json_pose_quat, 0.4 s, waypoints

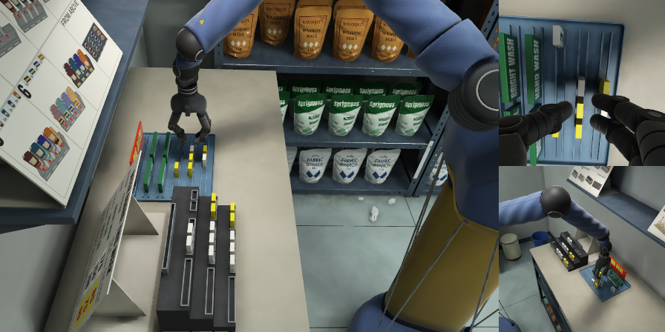R -23 -995 115, 0 1 -100, -34 94 1, 22, tips 0 -23 177, 15 22 178, -15 22 179. Base. Camera 947 -506 1037, -69 -20 -70, -32 95 5
{"arm": {"position": [-0.023, -0.995, 0.115], "rotation": [0.000, -0.173, 0.985, 0.003], "gripper": 0.022, "thumb": [0.000, -0.023, 0.177], "index": [0.015, 0.022, 0.178], "middle": [-0.015, 0.022, 0.179]}, "base": [0.000, 0.000, 0.000]}

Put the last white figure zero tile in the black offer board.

{"arm": {"position": [-0.039, -1.002, 0.082], "rotation": [0.000, -0.172, 0.985, -0.001], "index": [0.015, 0.021, 0.178]}}
